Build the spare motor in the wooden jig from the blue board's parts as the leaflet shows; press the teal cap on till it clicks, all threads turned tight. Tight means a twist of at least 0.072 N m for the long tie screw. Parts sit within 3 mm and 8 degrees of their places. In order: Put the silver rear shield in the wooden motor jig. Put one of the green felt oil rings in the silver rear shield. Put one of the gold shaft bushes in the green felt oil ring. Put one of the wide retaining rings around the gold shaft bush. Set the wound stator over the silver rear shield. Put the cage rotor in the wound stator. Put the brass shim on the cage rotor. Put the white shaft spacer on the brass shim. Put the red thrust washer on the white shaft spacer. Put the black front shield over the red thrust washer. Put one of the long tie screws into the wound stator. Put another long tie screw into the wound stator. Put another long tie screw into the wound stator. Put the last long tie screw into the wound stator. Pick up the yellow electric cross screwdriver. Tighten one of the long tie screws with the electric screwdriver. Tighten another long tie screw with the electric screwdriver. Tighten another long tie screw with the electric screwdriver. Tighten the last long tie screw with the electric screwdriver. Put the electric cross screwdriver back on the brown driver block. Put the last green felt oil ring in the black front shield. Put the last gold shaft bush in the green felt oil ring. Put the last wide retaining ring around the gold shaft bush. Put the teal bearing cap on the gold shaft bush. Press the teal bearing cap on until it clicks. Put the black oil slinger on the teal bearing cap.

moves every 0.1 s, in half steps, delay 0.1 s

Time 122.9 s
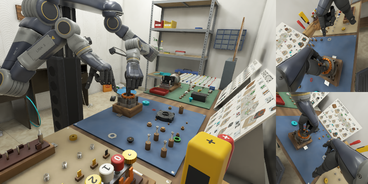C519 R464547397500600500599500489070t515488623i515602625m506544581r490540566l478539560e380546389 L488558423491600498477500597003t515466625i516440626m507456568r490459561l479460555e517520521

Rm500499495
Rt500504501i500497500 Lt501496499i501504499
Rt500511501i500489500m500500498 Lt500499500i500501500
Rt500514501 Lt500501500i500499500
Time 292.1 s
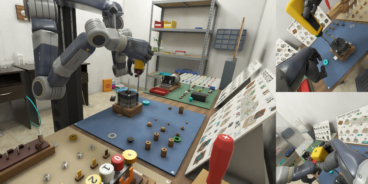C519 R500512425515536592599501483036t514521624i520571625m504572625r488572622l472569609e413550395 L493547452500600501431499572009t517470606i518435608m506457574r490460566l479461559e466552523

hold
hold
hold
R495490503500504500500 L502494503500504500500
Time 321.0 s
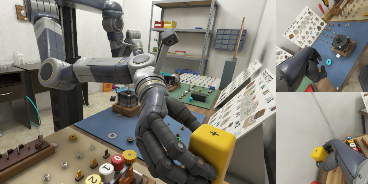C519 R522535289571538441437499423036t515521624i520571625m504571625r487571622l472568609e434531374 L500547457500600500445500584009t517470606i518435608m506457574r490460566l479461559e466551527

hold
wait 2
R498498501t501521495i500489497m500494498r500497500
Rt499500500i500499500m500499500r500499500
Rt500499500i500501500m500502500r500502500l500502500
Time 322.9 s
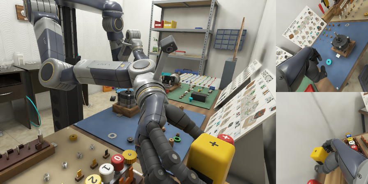C519 R522537289571538441437499423064t515507624i521586625m503586625r487586622l472588609e434531374 L500547457500600500445500584009t517470606i518435608m506457574r490460566l479461559e466551527

R498490501
R498474501499500498500
R498454501
R497436502
R496422505501498502500
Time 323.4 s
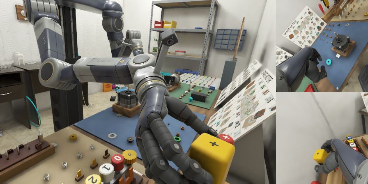C519 R522532289572537441437499423064t515507624i521586625m503586625r487586622l472588609e435531374 L500547457500600500445500584009t517470606i518435608m506457574r490460566l479461559e466551527

R496412508499496503500
R490430517496488508500
R481464533493480515500e467516494
R475490544492474520500
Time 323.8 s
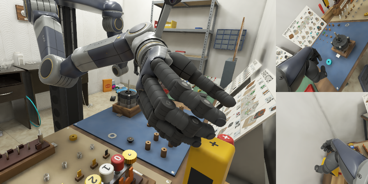C519 R521516291573539444440496420064t515507624i521586625m503586625r487586622l472588609e435528372 L500547457500600500445500584009t517470606i518435608m506457574r490460566l479461559e466551527

R474500550493470522500
R474502550493470522500
R475502549492470523500
R475504549492470523500
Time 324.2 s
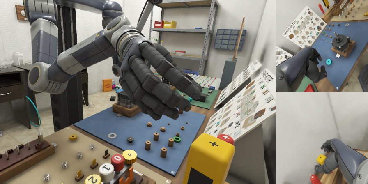C519 R516515302576548457460484410064t515507624i521586625m503586625r487586622l472588609e425535373 L500547457500600500445500584009t517470606i518435608m506457574r490460566l479461559e466551528

R477506550492472520500
R475506549492472520500
R477506548493470522500
R477506548493470522500e463506499
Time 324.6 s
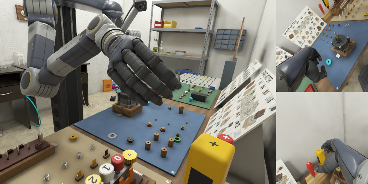C519 R511517313576558470483473405064t515507624i521586625m503586625r487586622l472588609e416540376 L500547457500600500445500584009t517470606i518435608m506457574r490460566l479461559e466551527

R478506549493470522500
R477506550493470522500
R477506550492470523500
R477508548492472523500
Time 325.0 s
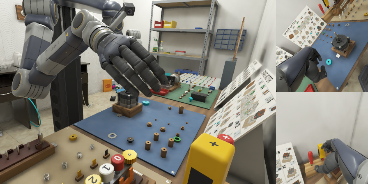C519 R506519324570569483510468406064t515507624i521586625m503586625r487586622l472588609e408542376 L500547457500600500445500584009t517470606i518435608m506457574r490460566l479461559e465551528

R477508548493472522500
R478510549493470522500
R478510549493470522500
R478510549493470522500e481492486
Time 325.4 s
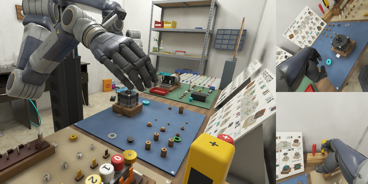C519 R501521334560579493535466413064t515507624i521586625m503586625r487586622l472588609e403543377 L500547457500600500445500584009t517470606i518435608m506457574r490460566l479461559e465551528

R480510548493470522500e481490484
R480510548493472522500
R479512551493472522500
R479512551492470523500
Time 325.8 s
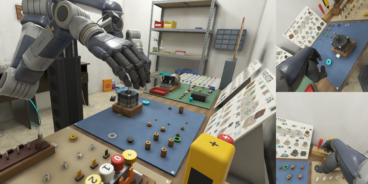C519 R496524345547588500558469425064t515507624i521586625m503586625r487586622l472588609e400541374 L500547457500600500445500584009t517470606i518435608m506457574r490460566l479461559e466551527

R480512548492470523500
R480514548493472522500
R480516548493472522500
R480518548493470522500
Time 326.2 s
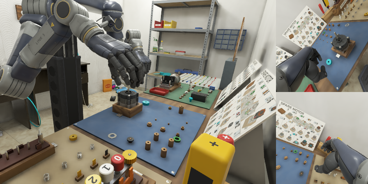C519 R491528356531595503578476442064t515507624i521586625m503586625r487586622l472588609e398540372 L500547457500600500445500584009t517470606i518435608m506457574r490460566l479461559e466551527

R481520550493470522500e496484481
R481520547493472522500e499484481
R482522544493472522500e503488486
R486524539494474519500
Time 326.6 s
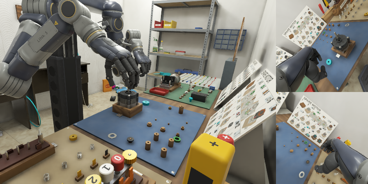C519 R487533366515599503591488461064t515507624i521586625m503586625r487586622l472588609e397537369 L500547457500600500445500584009t517470606i518435608m506457574r490460566l479461559e466551527

R489524530496480515500
R492522520496486512500
R495516511498490508500
R499508506498494504500
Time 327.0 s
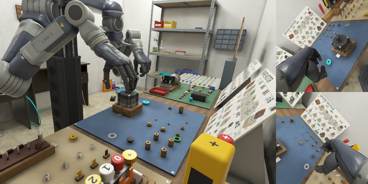C519 R484538372502600500597498477064t515507624i521586625m503586625r487586622l472588609e398536368 L500547457500600500445500584009t517470606i518435608m506457574r490460566l479461559e465551528

hold
R498500501500500500500
hold
hold
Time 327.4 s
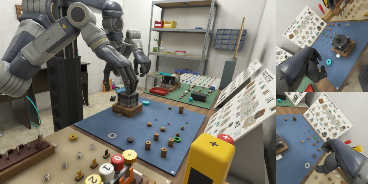C519 R484539373500600500598500480064t515507624i521586625m503586625r487586622l472588609e398536368 L500547457500600500445500584009t517470606i518435608m506457574r490460566l479461559e465551528

hold
hold
R500500500
hold
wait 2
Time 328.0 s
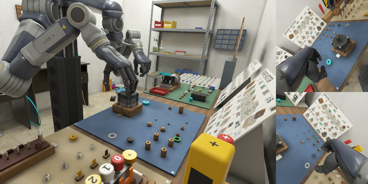C519 R484539372500600500598500479064t515507624i521586625m503586625r487586622l472588609e398536368 L500547457500600500445500584009t517470606i518435608m506457574r490460566l479461559e465551528

Ri500501500l501499501
Rt500495501i499506501m500490498r500494499
Rt500489501i497513501m501467479r501472489l503482501
Rt500484500i495516499m502461461r502456466l505459487
Rt500486498i495511497m503474459r503465451l506454461
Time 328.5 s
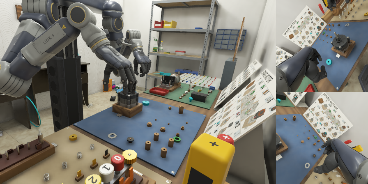C519 R484539373500600500598500479065t515499625i519598626m504560612r488565615l475575611e398536368 L500547457500600500445500584009t517470606i518435608m506457574r490460566l479461559e465551528

Rr502485459l503474452
Rt500497499m500497491r501498480l501494470
Rm500500494r500500495
Rr500500499l501500498
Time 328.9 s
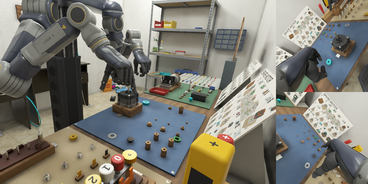C519 R484539373500600500598500479069t515488623i515601625m506543578r490540567l479538563e398536368 L500547457500600500445500584009t517470606i518435608m506457574r490460566l479461559e465551528

R507498503500498500500t500508501i500493500l500501496
R520496501500494500500t500516501i500489500l500501497
R538502498502492499500t500515501i500489500
R555512496503490501500t500512500i500490500
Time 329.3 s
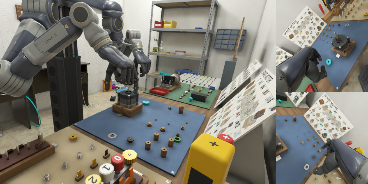C519 R487539372500600500598500482053t515500624i515591625m506544574r490540567l479539560e400535367 L500547457500600500445500584009t517470606i518435608m506457574r490460566l479461559e465551528

R573522496503486501500t500513500i500488500
R585532497502482499500t500513500i500489500e547478484
R591540495502480499500t500512500i500490500
R590544493503480498500t500505499i500494499r500500499l500500499
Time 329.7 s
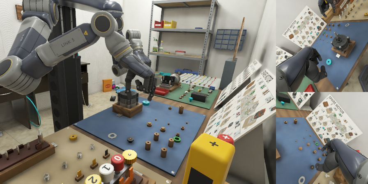C519 R504545371499600502600501494031t515515624i515578626m506544574r490540567l479539560e409531363 L500547457500600500445500584009t517470606i518435608m506457574r490460566l479461559e465551528

R589548494503480498500t500499500i500497500
R587554496503480498500t500499500i500497500
R584558495503480498500t501511499i502487498m500500498r500501498l500500499
R576560494502482496500t500503500i500499500m500499500r500501500l500500501
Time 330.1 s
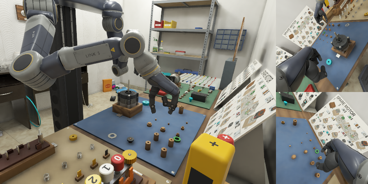C519 R523557370498600505600501509025t515518624i515572625m506544574r490540566l478539559e422527363 L500547457500600500445500584009t517470606i518435608m506457574r490460566l479461559e465551528

R561560497501484497500i499504500m500500501r500500501
R544556496501486497500i499507501
R525546497501490497500
R512534499502494499500
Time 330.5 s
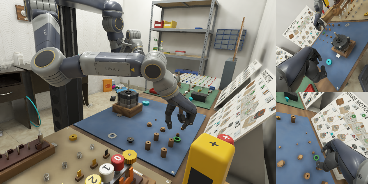C519 R536569369498600506598501521023t515521624i515573625m506544574r490540566l478539560e434524367 L501547457500600500445500584009t517470606i518435608m506457574r490460566l479461559e465551528

R503520501
R498506501499498498500
hold
hold
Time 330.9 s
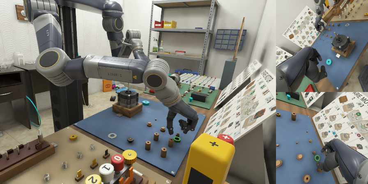C519 R537573369498600507597500523023t515521624i515573625m506544574r490540566l478539560e436524369 L500547457500600500445500584009t517470606i518435608m506457574r490460566l479461559e465551528

hold
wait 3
R498512501
R496526501
R496530501
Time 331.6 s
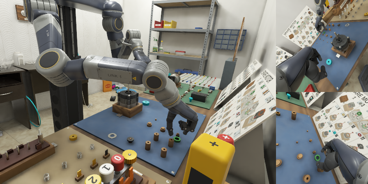C519 R537575369498600507597500523023t515521624i515573625m506544574r490540566l478539560e436524369 L500547457500600500445500584009t517470606i518435608m506457574r490460566l479461559e465551528

R498526501
R499514503e504498499
hold
hold
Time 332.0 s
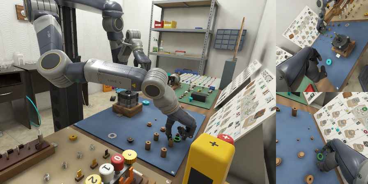C519 R537579369498600507597500523023t515521624i515573625m506544574r490540566l478539560e436525370 L500547457500600500445500584009t517470606i518435608m506457574r490460566l479461559e465551528

hold
Rt500505500i500495500
hold
Rt500505500i500495500
Rt500504500i500495500
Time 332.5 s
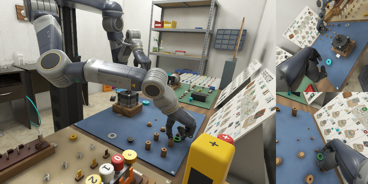C519 R537579369498600507597500523017t515525624i515570626m506544574r490540566l478539560e436525370 L500547457500600500445500584009t517470606i518435608m506457574r490460566l479461559e465551528

Rt500503500i500495500
Rt500503500i500494500
Rt500499500i500498500
R497500499t500502500i500497499m500500499r500500499l501500499
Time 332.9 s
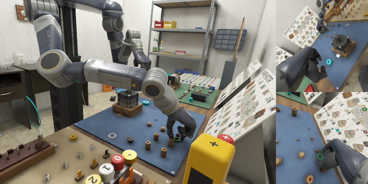C519 R537579369499600507597500523012t515527624i515566626m506544574r490540566l478539560e436525370 L500547457500600500445500584009t517470606i518435608m506457574r490460566l479461559e465551528

R497496499m500500498r500500498l501500498
R498490501t500505499i500496499m500500497
R497478502r500501498l500501498
R493466505t500504499
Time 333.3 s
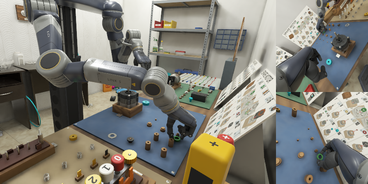C519 R537578369499600507597500523012t515528624i515564625m506544572r490540564l479539558e436525369 L500547457500600500445500584009t517470606i518435608m506457574r490460566l479461559e465551528

R486456515500498500500
R477448526500496500500m500500499
R464442539500494500500
R453438552501494502500
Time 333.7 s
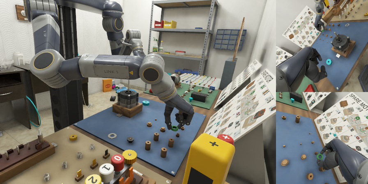C519 R533568373499600506597500525011t515528624i515564625m506544571r490541563l479540557e433525367 L500547457500600500445500584009t517470606i518435608m506457574r490460566l479461559e465551528

R446440559501494502500e465508488
R441446563501494502500e467508491
R439450567501494502500e471510496
R439452569501494502500e476512500
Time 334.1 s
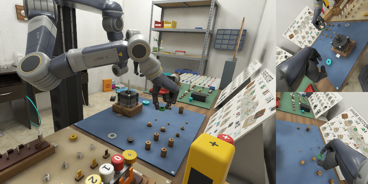C519 R521556385498600506596500529011t515528624i515564625m506544571r490541563l479540557e425528365 L500547457500600500445500584009t517470606i518435608m506457574r490460566l479461559e465551528

R439454569501494502500e478510500
R439458569501494502500e484508501
R437460571501494502500e488508504
R435462572500492500500e492508503
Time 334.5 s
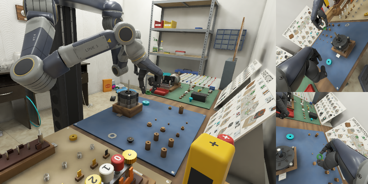C519 R508546400498600506594500533011t515528624i515564625m506544571r490541563l479540557e420530365 L500547457500600500445500584009t517470606i518435608m506457574r490460566l479461559e465551528

R437466571500492500500e495506503
R440470568501494502500
R445474560501496502500
R453482552501496502500
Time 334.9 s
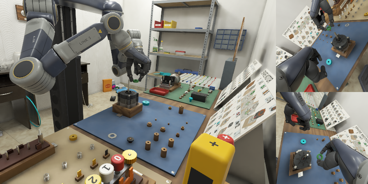C519 R495539415498600506593499537011t515528624i515564625m506544571r490541563l479540557e419532366 L500547457500600500445500584009t517470606i518435608m506457574r490460566l479461559e466551527

R466492538501496502500
R478500525
R487504514500498500500
hold
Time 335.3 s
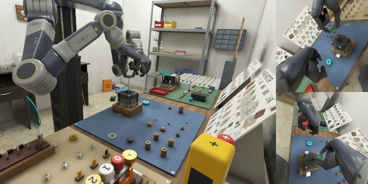C519 R489538422498600507592500539011t515528624i515564625m506544571r490541563l479540557e419533368 L500547457500600500445500584009t517470606i518435608m506457574r490460566l479461559e466551527

hold
hold
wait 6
R498502504
R497504507
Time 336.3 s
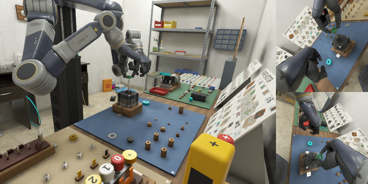C519 R489538422498600506592500539011t515528624i515564625m506544571r490541563l479540557e419534368 L500547457500600500445500584009t517470606i518435608m506457574r490460566l479461559e465551527

R497504507
R498504504
R498504501
R498504501
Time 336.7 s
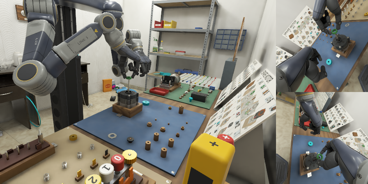C519 R488539423498600506592500539011t515528624i515564625m506544571r490541563l479540557e418534369 L500547457500600500445500584009t517470606i518435608m506457574r490460566l479461559e465551527

R498506501
R498510501
R498520501
R498530501
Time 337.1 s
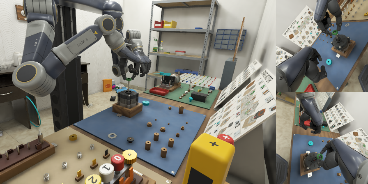C519 R489541423498600506592500539011t515528624i515564625m506544571r490541563l479540557e417535370 L500547457500600500445500584009t517470606i518435608m506457574r490460566l479461559e465551527

R498538501e472516512
R498542501
R497536499
R498526501
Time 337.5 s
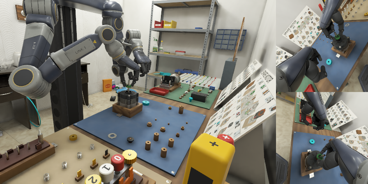C519 R488550423497600507592500539011t515528624i515564625m506544571r490541563l479540557e412539373 L500547457500600500445500584009t517470606i518435608m506457574r490460566l479461559e465551528

R498512501
hold
R498500501
hold
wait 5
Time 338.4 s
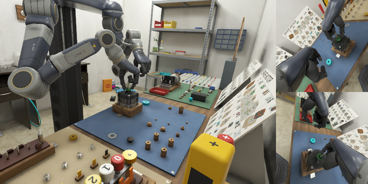C519 R489552423498600506592500539011t515528624i515564625m506544571r490541563l479540557e409541375 L500547457500600500445500584009t517470606i518435608m506457574r490460566l479461559e465551527

R497502499
R498504497
R499506498
R498504501
R498504501
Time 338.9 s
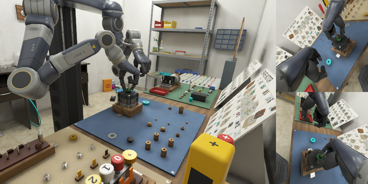C519 R489553423497600506592500539011t515528624i515564625m506544571r490541563l479540557e408541375 L500547457500600500445500584009t517470606i518435608m506457574r490460566l479461559e465551527

hold
R497502499
hold
hold
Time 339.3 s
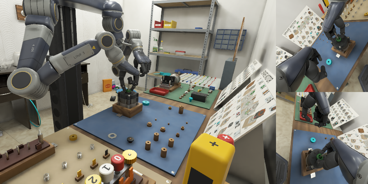C519 R488554423498600506592500539011t515528624i515564625m506544571r490541563l479540557e407542376 L500547457500600500445500584009t517470606i518435608m506457574r490460566l479461559e465551527

hold
Lt500501501i499499502
Lt501507509i498491511
Lt502518517i497476517
Lt500530516i497468513
Lt497532507i500475504
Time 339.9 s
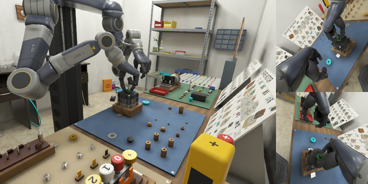C519 R488554423498600506592500539011t515528624i515564625m506544571r490541563l479540557e407542376 L500547457500600500445500584024t519479617i515423621m506456574r490460566l479461559e465551527

Lt497521500i501485498
Lt498511498
hold
hold
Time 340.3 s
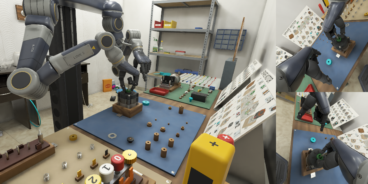C519 R488554423498600506592500539011t515528624i515564625m506544571r490541563l479540557e407542376 L500547457500600500445500584069t516510624i515396624m506456574r490460566l479461559e465551527

hold
Rt499501500i500499500 L508496497500506500500t499492501i500508501
Rt500501500i500499500 L520496491498512501500t499484501i500512501e528498488
Rt500498500i500501500 L537502484499520503500t500485501i500512501e549490497
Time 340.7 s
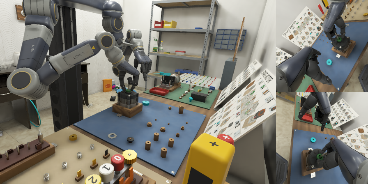C519 R488554423498600506592500539012t515528624i515565626m506544571r490541563l479540557e407542376 L502547456500600500448500585063t515507624i515401626m506456574r490460566l479461559e466551527

Rt500497500i500503500 L552510476499524503500t500488500i500507499e567480512
Rt500496500i500504500 L563518471499528503500t500487500i500509499
R498496501t500496500i500506500m500500501r500500501l500500501 L570524468498532504500t500487500i500510500
R498484501m500500502r500500502 L574530466497536502500t500488500i500512500
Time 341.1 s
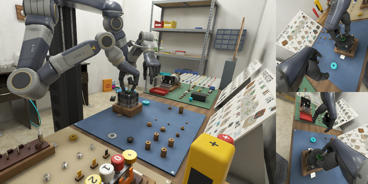C519 R488554423498600506592500539017t515524625i515568626m506544571r490541563l479540557e407542376 L514550450497600501465498594038t515489624i515415625m506456574r490460566l479461559e480547528

R498468501 L574534466497536502500t500491500i500512500
R498448501m500500502l500499501 L572540467498536504500t500492500i500512500
R497434499r500499501 L568544468498536504500t500499499i500504499
R494422487 L564548470497534502500t501488497i501513497m500500498r500500498l500500498
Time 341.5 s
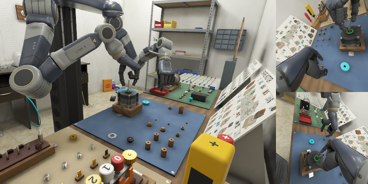C519 R489546423498600506592500539020t515522624i515572626m507544573r490541565l478539559e412539373 L530558443494600501492499600019t515477624i515429626m506457574r490460566l479461559e495540528

R488420472498500501500m500500501l500500501e534452457 L558550475498532501500t501500500i500501500m501500500r500500501l500501500
R478442444497500499500e497464463 L542548480498528501500t501492499i501509499m500500499r500500499l500500499
R470470418496500498500 L528544488498522501500t500503501i500498501m500500501r500500501l500500501
R466494405496500498500 L513534494500514500500t500495499i500505499r500500499
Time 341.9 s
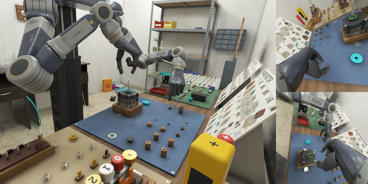C519 R486532414498600505592500539021t515522624i515572626m507544574r490540566l478539560e417530365 L541568437491600502515500599009t516471623i516436624m506457573r490460565l478461559e505533521

R467508404 L503522498500508500500t499503501i499496501r500500501
R470524411497500499500
R475536422494500499500
R480542443
